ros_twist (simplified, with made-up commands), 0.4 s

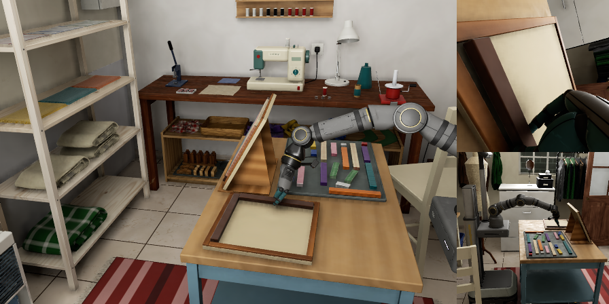R 646 3 29, 41 -15 -90, 5 99 -14, 10, tips 13 24 104, 13 56 105, 6 37 53. Base. Camera 536 1145 702, 21 -89 -40, -98 -21 -3

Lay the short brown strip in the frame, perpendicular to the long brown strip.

twist: {linear: {x: 0.000, y: 0.000, z: -0.001}, angular: {x: 0.00, y: 0.00, z: 0.00}}
gripper: {position: 0.014}
thumb: {thumb_x: 0.000, thumb_y: -0.011, thumb_z: 0.002}
index: {index_x: -0.001, index_y: 0.011, index_z: 0.002}
middle: {middle_x: 0.000, middle_y: 0.000, middle_z: 0.000}
cmd_vel: {linear: {x: 0.000, y: 0.000}, angular: {z: 0.000}}
